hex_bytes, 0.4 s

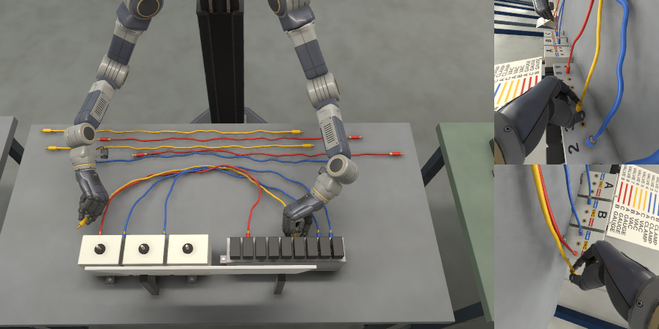R -460 1135 435, -43 53 -74, 85 -4 -52, 1, tips 14 35 124, 16 58 126, 7 44 67, -10 42 59, -22 41 54. L 141 1148 384, -2 70 -71, 100 4 1, 8, tips 15 -30 125, 16 -63 126, 6 -44 74, -10 -40 66, -22 -40 60. Base. Camera 1202, 0 88 47, 100 0 0

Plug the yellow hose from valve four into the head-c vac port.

81399A75E5137F7637FEB8068067FE7FD8037FE8008007E78098057E27F980F7EB7FF7FC7FF800800800E9F7F17F97FF800800800800800800800800800800800800800800800
